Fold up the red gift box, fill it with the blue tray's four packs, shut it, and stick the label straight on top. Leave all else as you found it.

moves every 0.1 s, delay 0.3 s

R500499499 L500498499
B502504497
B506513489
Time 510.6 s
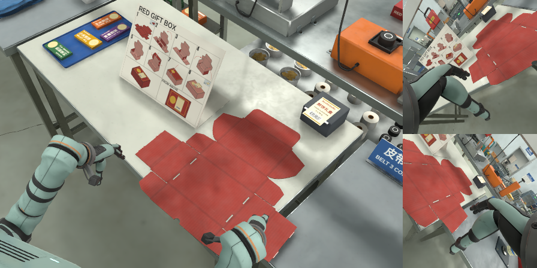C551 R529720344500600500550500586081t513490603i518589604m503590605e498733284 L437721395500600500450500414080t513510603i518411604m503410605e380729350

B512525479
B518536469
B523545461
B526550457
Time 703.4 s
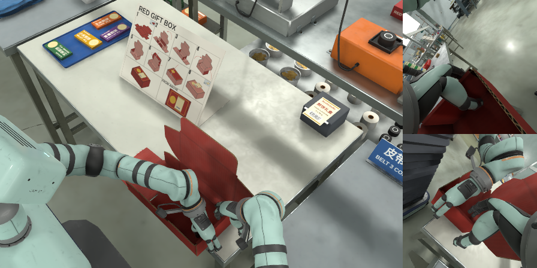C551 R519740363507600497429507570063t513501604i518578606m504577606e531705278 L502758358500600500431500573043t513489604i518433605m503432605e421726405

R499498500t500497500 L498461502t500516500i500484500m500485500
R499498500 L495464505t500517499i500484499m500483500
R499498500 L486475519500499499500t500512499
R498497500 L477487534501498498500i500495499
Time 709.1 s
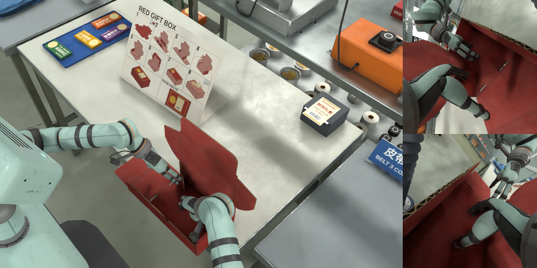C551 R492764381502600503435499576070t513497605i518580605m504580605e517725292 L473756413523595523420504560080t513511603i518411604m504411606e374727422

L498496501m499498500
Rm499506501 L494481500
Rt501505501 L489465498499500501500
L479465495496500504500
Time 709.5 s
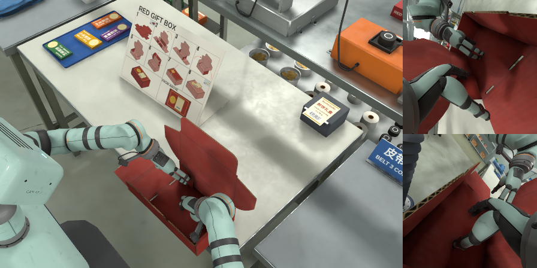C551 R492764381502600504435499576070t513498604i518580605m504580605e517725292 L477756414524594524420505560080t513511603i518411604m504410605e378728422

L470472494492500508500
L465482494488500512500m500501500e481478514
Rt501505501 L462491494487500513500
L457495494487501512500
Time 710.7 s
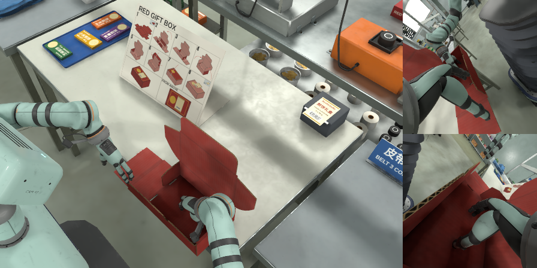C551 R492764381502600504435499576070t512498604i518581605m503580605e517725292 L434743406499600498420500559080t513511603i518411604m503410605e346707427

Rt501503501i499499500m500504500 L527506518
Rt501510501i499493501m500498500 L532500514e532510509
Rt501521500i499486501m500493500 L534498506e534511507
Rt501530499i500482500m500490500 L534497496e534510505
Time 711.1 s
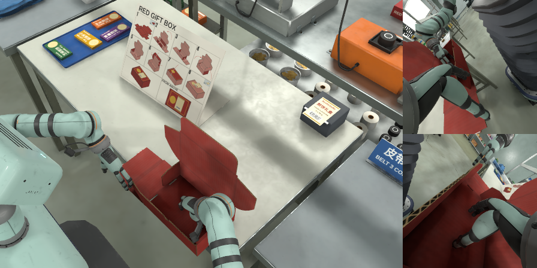C551 R492764381502600504435499576070t512498605i518581605m503580606e517725292 L434755409498600497420500560080t513511603i518411604m504410605e346714424

Rt501529500m500491500 L533497487m499500500
Rt501523499i500489500m500497500 L527498478
Rt501513499i500498500m500503500 L521499472
Rt500506499i500504500m500505500 L512500468m500499500
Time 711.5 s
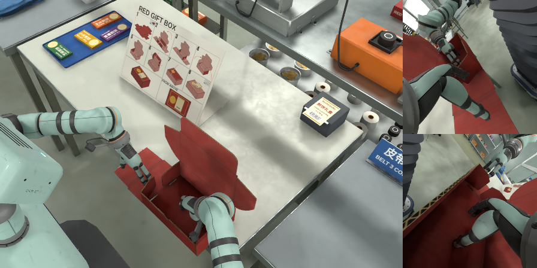C551 R492764381502600503435499576063t513500605i517576606m503575605e517725292 L448755412497600497420499560080t513511603i518411604m504411605e361718427

Rt500501500i500506500m500505500 L505500468
Rt500497500i500508500m500504500 L501499480
Rt500495500i500509500m500503500 L500499493i501498499
Rt500494500i500508500 L500499499i501498499
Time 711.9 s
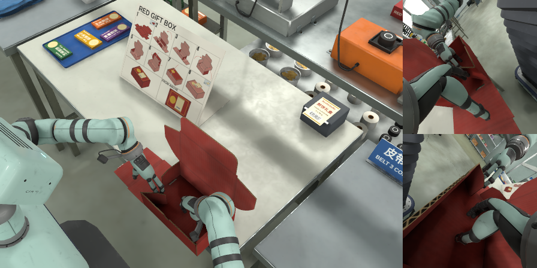C551 R492764381502600503435499576050t513508605i517568606m503574605e518725292 L457755400497600498420499560080t513511603i517412605m503411605e371722426

Rt500493500i500509500m500502500 L500497500
L501485503i501498499e502495505
Rt500494500 L502472506e505487511
Ri500502499 L502467507e506481515
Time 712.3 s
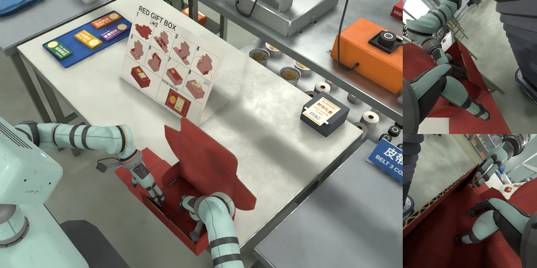C551 R492764381502600503435499576054t513508605i517570606m503578605e517725292 L458755395498600498420499559080t513511603i518412604m503410605e372723425

Rt500494499 L502468507e505481514
L502480504i500501501
Rt500491499i500502500m500501500 Li499501501
Rt500490499
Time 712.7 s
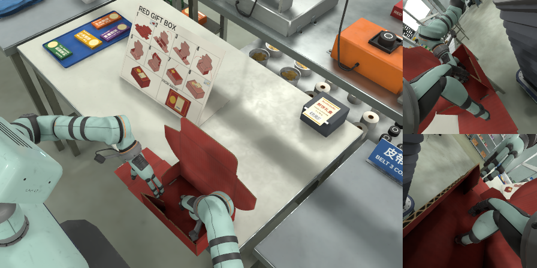C551 R492764381503600502435500576060t513506605i517578606m503580605e517725293 L458746398498600498420500559080t513511603i518410603m503410605e373718430

Rt500489499
Rt500487499m500502500
Rt500486499 L501499499
Rt500485499 L502499499
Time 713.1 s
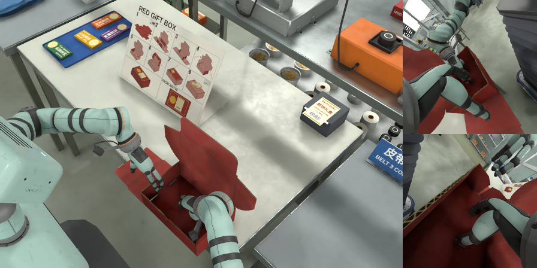C551 R492764381503600502435500576062t513505604i517580605m503580605e517725293 L458741399498600497420500559080t513511603i518410604m503410605e374715432

Rt500484498
Rm500500501 L502499499
L501499500
Rt500498499m500497501
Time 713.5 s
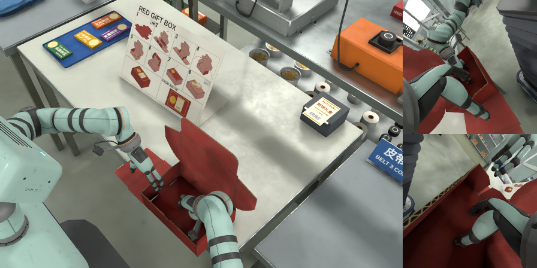C551 R491764382503600502435500576068t512500605i517581605m503581605e517725293 L458741399498600497420500559080t513511603i518411604m503410605e374715432

Rt501499499i500497500
Rt501501499 Le501507496
Rt501503500m501497502 Le504518488
Rt501505501i501497501 Le506525482
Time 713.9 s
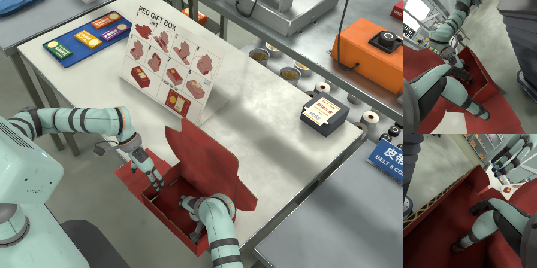C551 R492765381501600504435497576079t512491604i517582605m503583604e517726291 L459741399498600498420500560080t513511603i518411604m503410605e374715432

Rt501507501m500496502 Le507525480
Rt501507501m500495502
Rt501508501m500494502
Rt501509501
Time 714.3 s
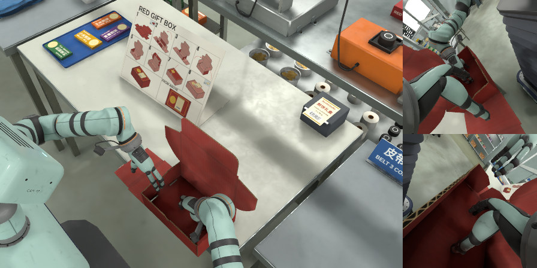C551 R492765381501600505435497576078t512491603i518581605m504583605e517726291 L459741399498600497420500560080t513511603i518411604m503410605e376722427

Rt501509501m500492501
Rt501509501
Rt500509501i499500500m500491501 L499500500499499500500e498504496
Rt500509501m500491501 L491502500495495497500
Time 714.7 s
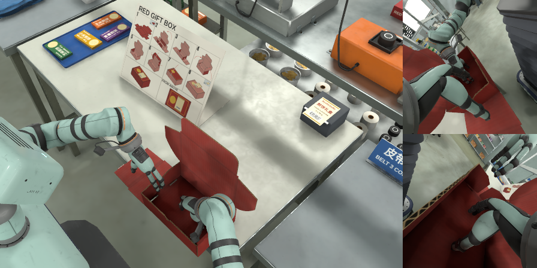C551 R492764381501600504435498576075t513494603i518580606m504584605e517725291 L459741399498600497420500559080t513511603i518411604m503410605e377725424

Rt500509501m500490501 L483503499491491493500
L480504499489489492500
Rt500509501 L480505500488489492500
Ri500501499m500489500 L481507500489489493500
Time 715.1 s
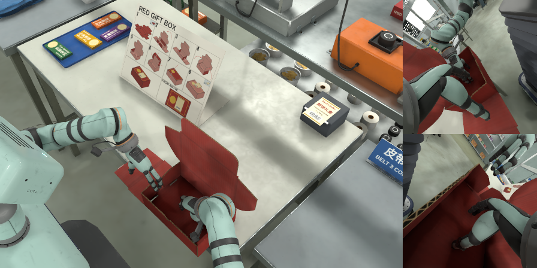C551 R492764381502600504435498576073t513496604i518579606m504583605e517725292 L457741399500600494418503557080t513511603i518411604m503410605e373727422

Rt500510502 L483508499489488493500e469515462
Ri500501500 L484508498489488493500e472515458
Rm501491501 L484509498489489492500
L485510498489489492500
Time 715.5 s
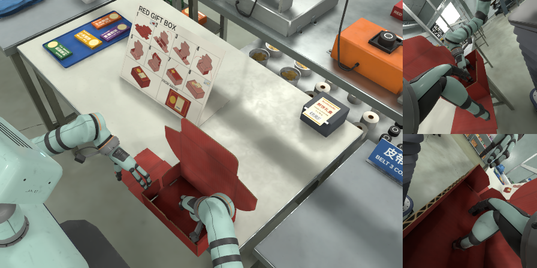C551 R492764381502600504435498576071t513497604i517580605m503581605e517725292 L448744398516596476410524537080t513511603i518411604m503410605e357734410

Rt500511501 L486511498489488493500
L487511497489488493500
Rm501492501 L488512497489489493500
Rt500511501 L489513497489489492500
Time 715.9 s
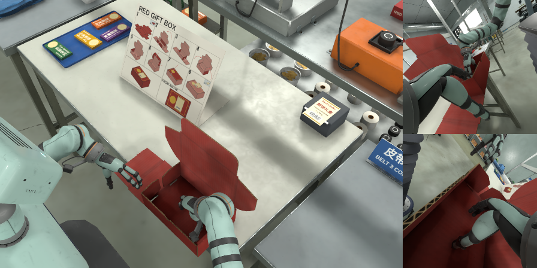C551 R492764381502600504435499576071t513497605i517581605m503580605e517725292 L442748398531589466409538518080t513511603i518411604m503410605e345739391

Rm501492501 L490514497489488492500e498503456
L491515497489488493500e502502458
Rt500512501m501493501 L492516496488489493500
L493517496489489493500
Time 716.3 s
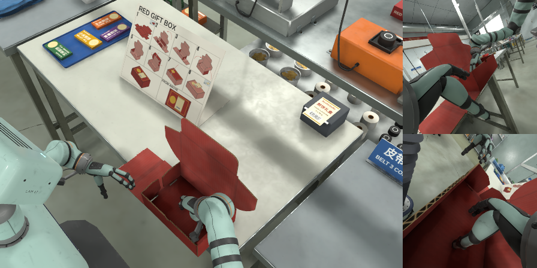C551 R492764381502600504435498576071t513497604i517581605m503580605e517725292 L436753396547578458414550495080t513511603i518411604m503410605e339740372

L494518496489488493500e503497472
L495518495489489492500e501496478
L496519495488489492500e502497482
L497520496488489493500e504498484
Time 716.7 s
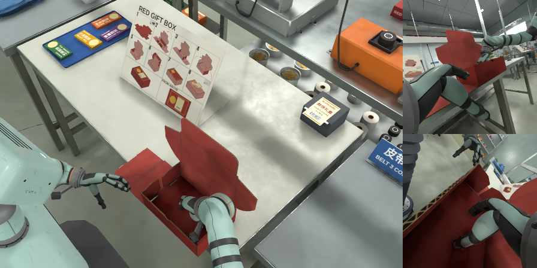C551 R492764381502600504435498576070t513498604i517581605m503580605e517725292 L432761394565562456424557468080t513511603i518411604m503410605e341740355

L497521496489489493500e505499486
Rm501493500 L499521495489488493500e509500487
L502522496489489493500e514503487
L510519503492492495500
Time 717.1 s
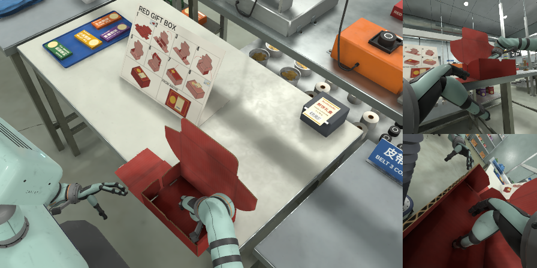C551 R492764381502600504435498576070t513498604i517581605m503581606e517725292 L431768393578547458437558448080t513511603i518411604m503410605e342739346

Rt500512501 L519514510495495497500
L524506514497497499500
L522498513
L514484508499501501500
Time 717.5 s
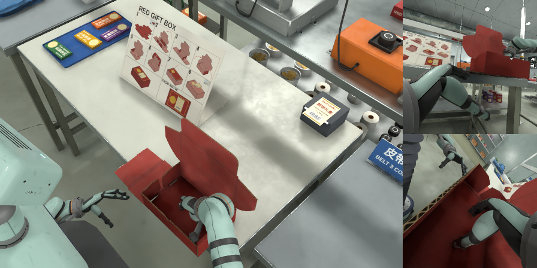C551 R492764381502600503435499576069t512498604i517581605m504579605e517725292 L434778393589531466454554430080t513511603i518411604m503410605e348741342

Rm500495501 L507473503497504501500
L506469501493507502500e483497513
L508469503490510503500e482498525
Rm500496501 L512473506489512503500i502497499
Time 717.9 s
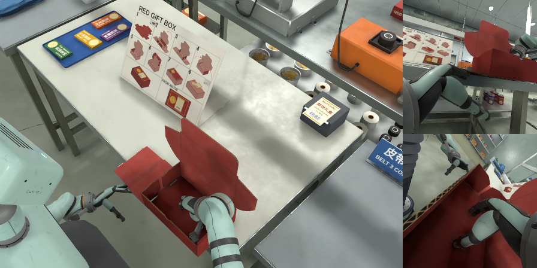C551 R492764381502600503435499576069t513498604i517581605m504579605e517725292 L441775397589530465454552428080t513511603i517411604m503410605e353744346

L514479510488513503500
L517483514488513504500i503496499
Rt501512501 L520485517488511506500
Rm500497501 L522488520487510508500i503496499
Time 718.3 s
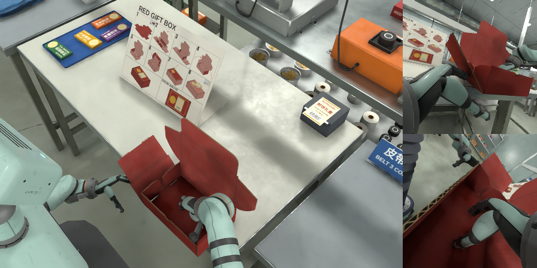C551 R492764381502600503435499576069t512498604i517581605m504579605e517725292 L445763398580528447440539430080t513511603i516413605m503410605e345743356

L524490522487509508500
L528492524487508509500
L531494526487507511500
Rm500498501 L531495526488505512500
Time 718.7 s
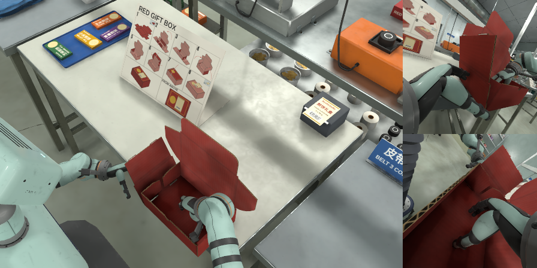C551 R492764381502600503435499576069t512498604i517581605m504579605e517725292 L453757405567522430426518435080t513511603i518410604m503410605e345742381

L532496522489504513500i500499500
L531497514490505514500
L529497507491505515500
Rm500499501 L525496503492504515500i499501500
